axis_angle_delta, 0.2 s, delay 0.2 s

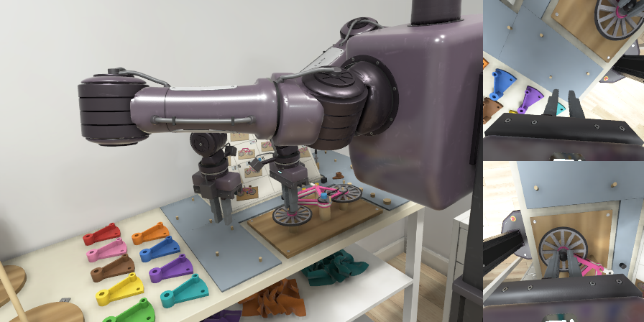R 375 84 893, 0 0 -100, 100 -5 0, 15. L 390 281 930, 0 0 -100, -89 -45 0, 19. Base. Camera -305 587 1376, 81 -44 -37, -52 -84 -13

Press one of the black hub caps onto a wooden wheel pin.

right position: 0.0 0.0 -0.4; gripper: 0.0
left position: 0.0 0.0 0.0
base: 0.0 0.0 0.0
